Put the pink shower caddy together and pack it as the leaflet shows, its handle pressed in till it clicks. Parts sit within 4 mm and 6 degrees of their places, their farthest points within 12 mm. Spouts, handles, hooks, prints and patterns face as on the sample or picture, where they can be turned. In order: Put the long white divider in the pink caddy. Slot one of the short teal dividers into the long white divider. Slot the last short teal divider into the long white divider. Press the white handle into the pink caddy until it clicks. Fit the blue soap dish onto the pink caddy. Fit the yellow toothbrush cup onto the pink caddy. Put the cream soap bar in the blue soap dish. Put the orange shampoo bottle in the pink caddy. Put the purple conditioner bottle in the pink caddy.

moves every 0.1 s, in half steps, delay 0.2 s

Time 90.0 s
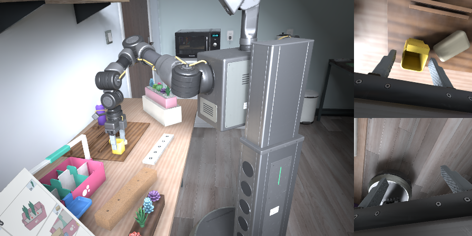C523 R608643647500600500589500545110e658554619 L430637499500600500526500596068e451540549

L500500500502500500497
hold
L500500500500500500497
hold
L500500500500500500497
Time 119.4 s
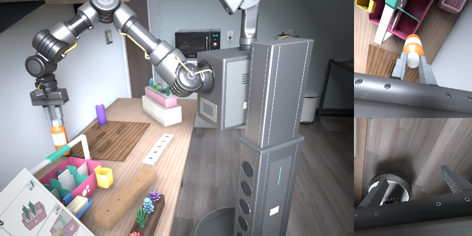C523 R608643647500600500589500545110e658554620 L385592452500600500402500482025e437493482

L477480381500416500500e490514405
L479472387500420500500e490522417
L481486397498428500500
L484510413498440500500
L489524439500458500500
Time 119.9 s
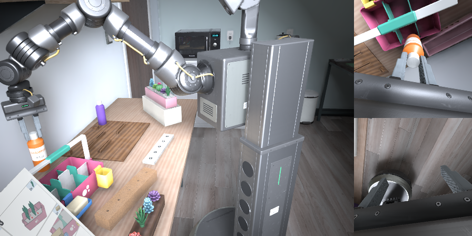C523 R608643647500600500589500545110e658554620 L380589424500600500434500425025e434497460

L494522464500474502500
L499510484500488502500
hold
hold
hold
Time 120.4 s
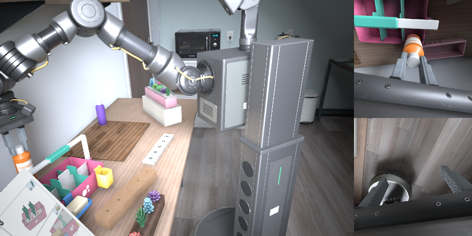C523 R608642647500600500589500545110e658554619 L378593415500600500452500412025e433501452

hold
L510506498
L520516495
L526534493
L524548495e475526513
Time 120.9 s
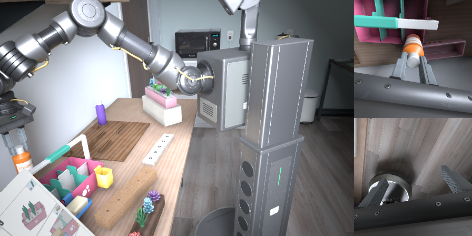C523 R608642647500600500589500545110e658554619 L379594415500600500452500412025e433501452

L516562497500500498500e469536511
L506568498
L500566500
L502558500
L504542500
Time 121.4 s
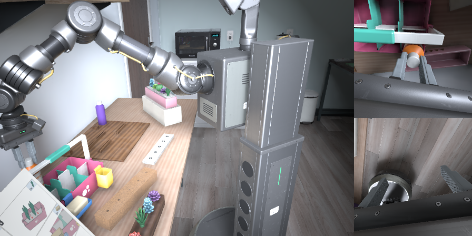C523 R608643647500600500589500545110e658554620 L382608414500600500452500412025e427509454

L502530500
L500520500
L500516500
hold
hold
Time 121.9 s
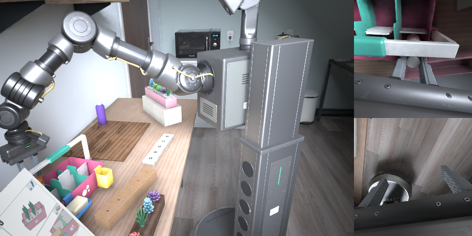C523 R608643647500600500589500545110e658554620 L382617414500600500452500412025e425514453

hold
L502500500500500500522
hold
hold
L500500500
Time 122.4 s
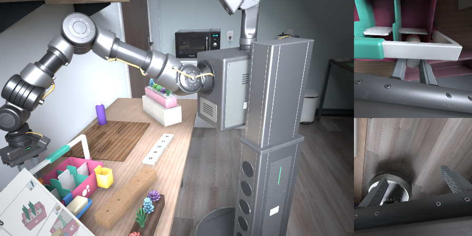C523 R608643647500600500589500545110e658554620 L383618414500600500452500412041e425514453

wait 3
L500500500
hold
hold
L500484500
L500464500
L500430502
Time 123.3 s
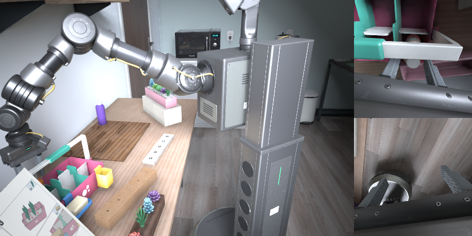C523 R608643647500600500589500545110e658554620 L383617414500600500452500412047e425513453

L504406506500504500500
L519404527500520500500
L535420556500540500500
L548452584500560500500
L555478603500572498500
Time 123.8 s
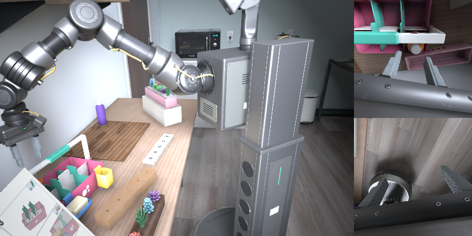C523 R608642647500600500589500545110e658554620 L386599419500600500442500419047e431501460

L557496611500578498500
L555502613500580498500
L551502614502582498500
L549502616502584498500
L543502616502584500500
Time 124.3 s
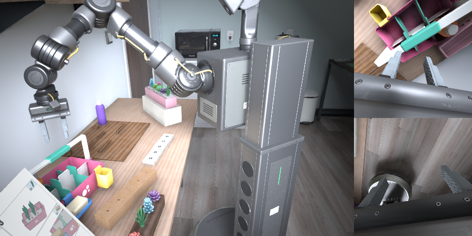C523 R608643647500600500589500545110e658554620 L398596444500600500405500469047e436496488

L539504618500586500500
L532506622500586500500
L528508621500586498500
L524508623502588498500
L520508623502588498500
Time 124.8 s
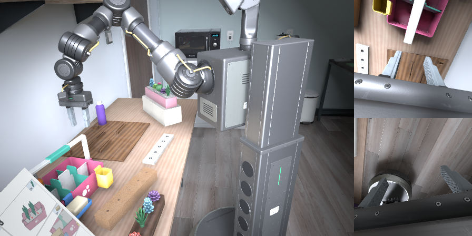C523 R608643647500600500589500545110e658554620 L408598475500600499410501544047e445497514

L512508623502588500500
L508510625500590500500e553518571
L502510624500588500500
L496510624500588500500
L490508624502586500500
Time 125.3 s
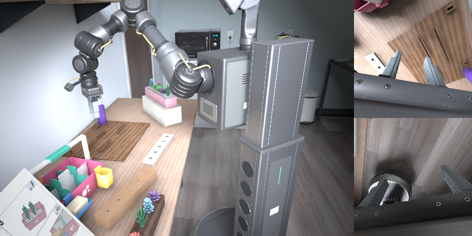C523 R608643647500600500589500545110e658554620 L410600505500600499463501593047e458502533

L486508624502586500500
L480508623502586500500
L476510623502586500500
L470510621502586500500
L466510619502584500500
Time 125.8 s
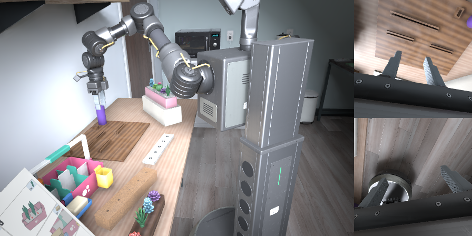C523 R608643647500600500589500545110e658554620 L407602532500600499527501596047e464509543

L461508616502582500500
L455508616502582500500
L451508614502580500500
L449510612502578500500
L449508604502572500500
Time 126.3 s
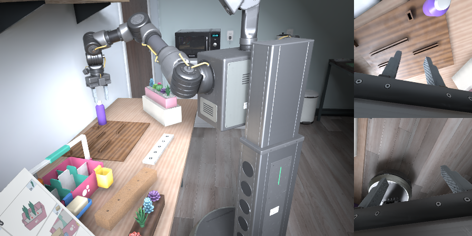C523 R608643647500600500589500545110e658554619 L398604560500600499582500557047e457519545

L452508588502562500500e398568445
L461504562502544500500
L472500539502526500500
L483496517502512500500
hold
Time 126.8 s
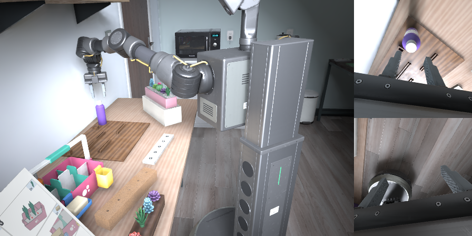C523 R608643647500600500589500545110e658554619 L389606579501600499599499514047e437534535

hold
hold
hold
hold
L500508500
L500520500
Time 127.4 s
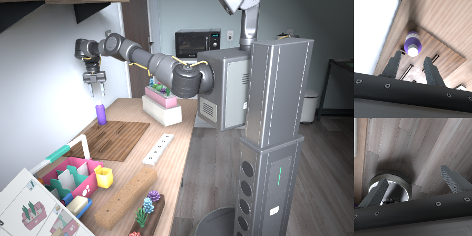C523 R608643647500600500589500545110e658554619 L388605579501600500599499513047e436536534

L500536500500500502500
L500544500
L500542500
L500532500
L500524498
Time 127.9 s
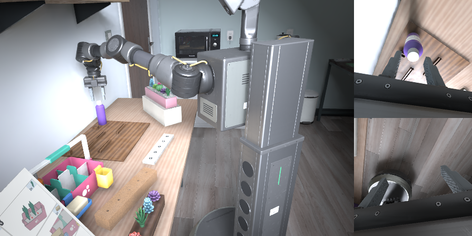C523 R608643647500600500589500545110e658554619 L388613580500600500599500513047e437539536

L500518498
hold
L500504500
hold
hold
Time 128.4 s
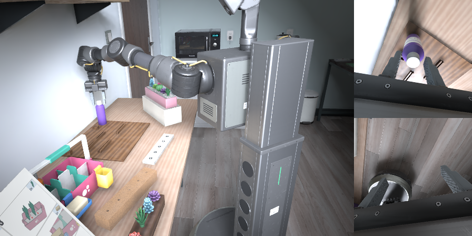C523 R608643647500600500589500545110e658554619 L388617579500600500599500513047e437541537

L500500500502498500496
hold
L500498500500500500500
hold
L500500500500500500496
hold
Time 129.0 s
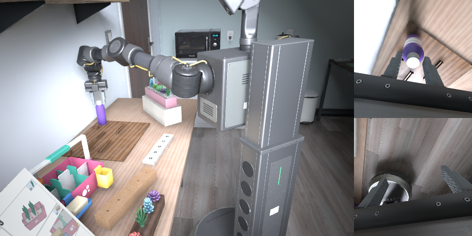C523 R608643647500600500589500545110e658554619 L388617579500600500599500513043e437541537

L500500500500500500496
hold
L500500498500500500496
L500500498
L500500500500500500496
